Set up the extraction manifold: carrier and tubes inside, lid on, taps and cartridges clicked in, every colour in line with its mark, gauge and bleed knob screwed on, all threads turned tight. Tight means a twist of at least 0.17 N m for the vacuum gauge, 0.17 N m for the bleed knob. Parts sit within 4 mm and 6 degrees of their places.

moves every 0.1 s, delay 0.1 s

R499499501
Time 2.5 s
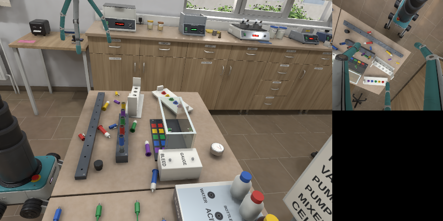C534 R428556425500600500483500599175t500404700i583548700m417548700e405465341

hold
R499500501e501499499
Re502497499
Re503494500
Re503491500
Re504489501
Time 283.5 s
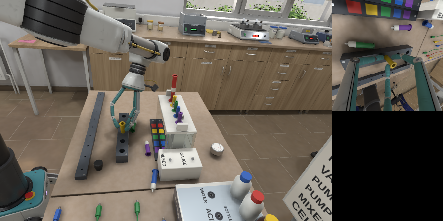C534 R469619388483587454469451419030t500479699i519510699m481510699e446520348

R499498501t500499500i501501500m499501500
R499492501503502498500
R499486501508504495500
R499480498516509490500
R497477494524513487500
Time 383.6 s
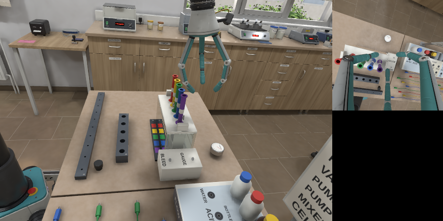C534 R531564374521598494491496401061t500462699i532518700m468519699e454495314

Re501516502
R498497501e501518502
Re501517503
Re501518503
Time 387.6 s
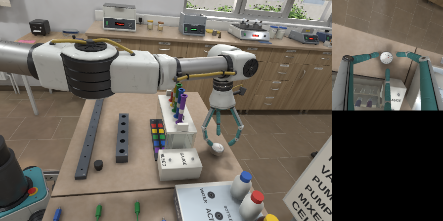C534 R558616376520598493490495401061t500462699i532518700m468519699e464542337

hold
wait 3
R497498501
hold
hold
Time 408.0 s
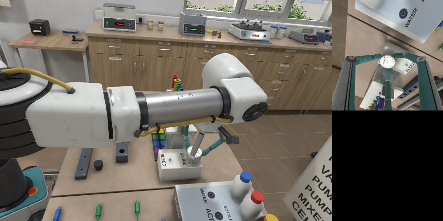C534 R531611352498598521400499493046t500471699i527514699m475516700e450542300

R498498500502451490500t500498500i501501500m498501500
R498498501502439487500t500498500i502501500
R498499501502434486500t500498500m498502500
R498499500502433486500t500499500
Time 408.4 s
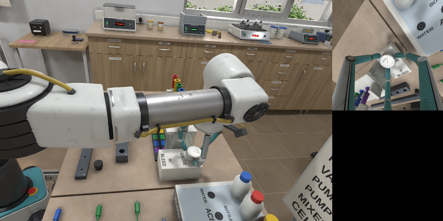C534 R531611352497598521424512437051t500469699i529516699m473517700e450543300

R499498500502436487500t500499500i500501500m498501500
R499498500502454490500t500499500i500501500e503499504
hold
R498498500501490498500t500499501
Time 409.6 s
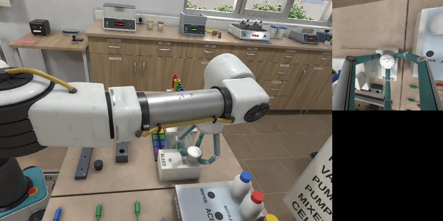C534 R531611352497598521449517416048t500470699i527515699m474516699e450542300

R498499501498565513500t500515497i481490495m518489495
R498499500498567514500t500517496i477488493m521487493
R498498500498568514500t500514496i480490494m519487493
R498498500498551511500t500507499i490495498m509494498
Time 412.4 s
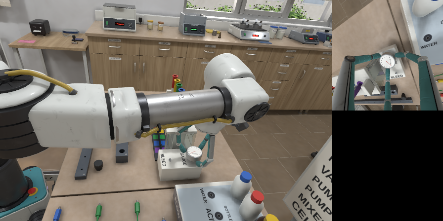C534 R531611352497598521445516418052t500469698i529516699m472516700e450543300

R498498500501478495500t500503500i493497499m507496498
R498498500500512502500t500500501i498500500m502499500
R498498500499540508500t500501500i497499500m502498500
R498498501498557512500t500506499i490495498m510494498
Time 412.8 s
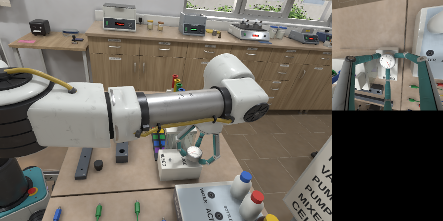C534 R531611352497598521448517416049t500469699i527515699m474516699e450542300

R498499501498564514500t500514497i482490495m518489495
R499498501498567514500t500515496i479489493m520488493
R499498501497568514500t500512497i480490494m517488494
R498498500498551511500t500506499i490495498m508493498
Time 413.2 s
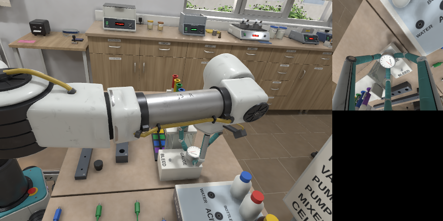C534 R531611352498598521403503474044t500473698i526514699m477516699e450542300

R498498500499522505500t500499501i500500501m500499500
R498498500501488498500t500498501i501501500m499500500
R498498500502460492500t500498500i501501500m499500500
R498498500502443488500t500498500i502501500m499501500e503501504
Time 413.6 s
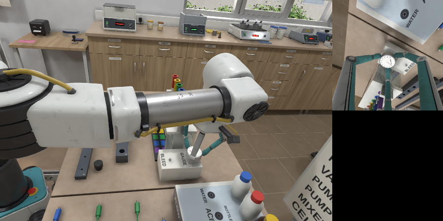C534 R531611352497598521403502478049t500470699i528515699m474516700e450543300

R498499500502436487500t500498500m499501500
R498498500502433486500
R498499501502433486500t500498500i501501500m497501500
R499498500502444488500
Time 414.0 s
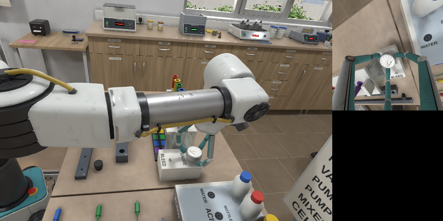C534 R531611352497598521437514423051t500468699i529515700m474517700e450543300

R499498501502465492500i500501500
R498498500501483496500i500501500
hold
R498498500
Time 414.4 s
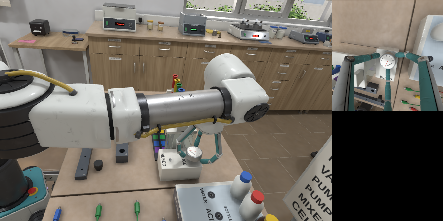C534 R531611352497598521475520405054t500467699i529517700m471517700e450543300

hold
R499498501500502500500t500502501i497499500m503497500
R498498500500510502500t500504501i496498500m504497500
R498499500499521504500t500501500i498499499m502498499
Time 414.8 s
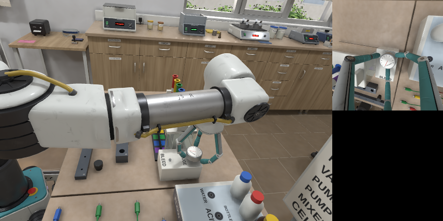C534 R531611352497598521472520406050t500469700i527516700m473516700e450543300

R498499500499538508500t500505498i493496498m507496498e503497503
R498498501498552511500t500502500i498499500m501499500
R498497501498562513500t500505499i495497499m505497499
R498498501498566514500t500510498i487494497m513491496
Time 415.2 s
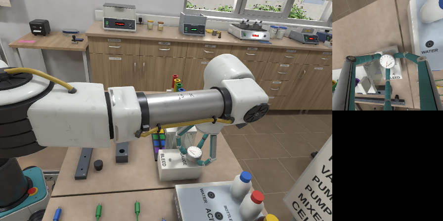C534 R531611352497598521427512433047t500471699i527514699m475515700e450542300

R498498500498568514500t500515496i479490494m520487494
R498498500498563513500t500509498i485494496m513491496
R498498500498537508500t500502500i495498499m504497499
R498498500500505502500t500498501i501501500m499501500
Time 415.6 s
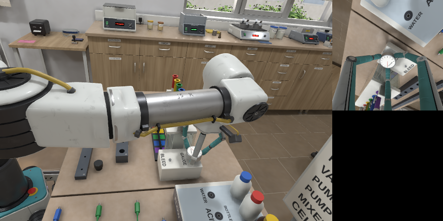C534 R531611352498598521400499494045t500472699i526514699m476515700e450542300

R498498500501473495500t500498500i502501500m498501499
R498498500502451490500t500497500i502502500m498501500
R498498500502439487500t500497500i503501500m498501500
R498498501502434486500m498501500
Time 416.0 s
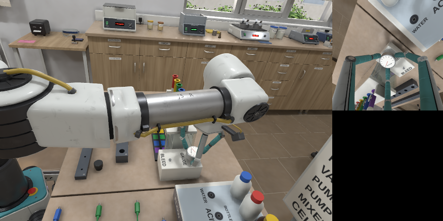C534 R531611352497598521412507453051t500469699i529516699m473516700e450542300

R498498501502433486500i501500500m498501500
R498499500502437487500t500502500i497500500m502498500
R498498500502463492500t500503500i495499500
R499498500501494498500t500503500m503498500e503497503
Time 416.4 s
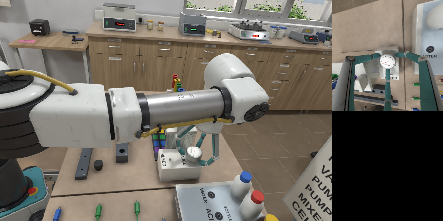C534 R531611352497598521463518409049t500469699i528516699m474515700e450543300

R498498500499527505500t500503499i496498499m504498499
R498498500498549510500t500509498i489494497m512493497
R498498500498562513500t500515496i481490495m519488494
R498498500498567514500t500516496i480490494m519487493
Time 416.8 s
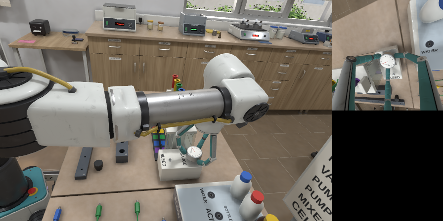C534 R531611352497598521427512433044t500472699i526514699m476515699e450542300

R498498501498568514500t500514497i481491495m517488494
R498498501498563513500t500509498i487494497m513491496
R498498500499537508500t500503500i495498499m504497499
R498498500500505502500t500499500i501500500m499500500
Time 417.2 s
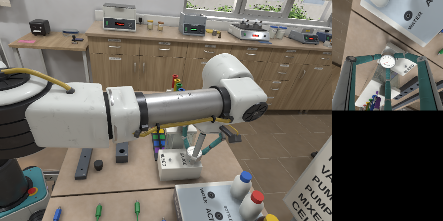C534 R531611352498598521400499494045t500472698i526514699m476515700e450542299

R498498500501472495500t500498500i501501500m499500500
R498498501501451490500t500498500i501501500m499501500
R498498501502439487500t500498500i502501500m498501500
R498498500502434486500t500498500m499501500
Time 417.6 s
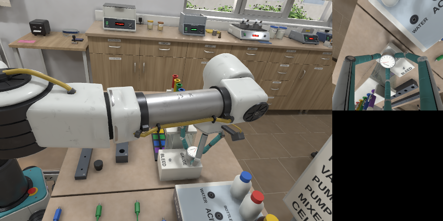C534 R531611352498598521412508453050t500469699i528516699m473516700e450542300

R498499500502432486500t500499500
R498499500502437487500t500501501i498500501m502498500e502500504
R499498501501463492500t500501501i497499500m503497499
R499497500500495499500t500506499i490495498m510493497
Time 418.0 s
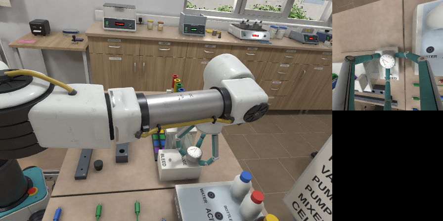C534 R531611352497598521463518409049t500469699i528516700m474515700e450542300

R498498500499527506500t500501500i499500500m501499500
R498498500499549510500t500506499i492496498m509495498
R498498500498562513500t500511497i485493496m516491495
R498498500498567514500t500514496i480490494m520487493
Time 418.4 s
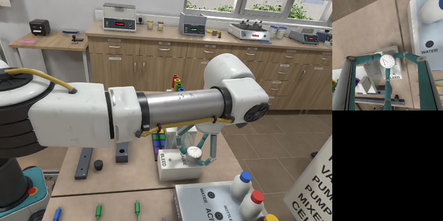C534 R531611352497598521427512433045t500472699i526514699m476515699e450542300

R498498501497568514500t500511497i482492495m517489494
R498498500498563513500t500507498i488495497m511492496
R498498500499537508500t500502500i496498499m504497499
R498498500500505502500t500499500i501500500m499500500
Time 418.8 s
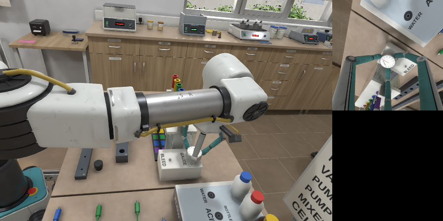C534 R531611352498598521400500490044t500472698i526514699m476515699e450542300

R498497501501472495500t500498501i501501500m499500500
R498498501502451490500t500498500i501501500m499501500e504499505
R498498500502439487500t500498500i502501500m498501500
R498498500502434486500t500498500
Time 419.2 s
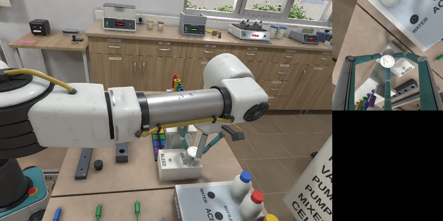C534 R531611352497598521412507453050t500469698i528515699m474516700e450542300

R498498500502432486500t500499500m498501500
R498498500502436487500t500499501m498501500
R498498500502454490500t500498501i500501501
hold
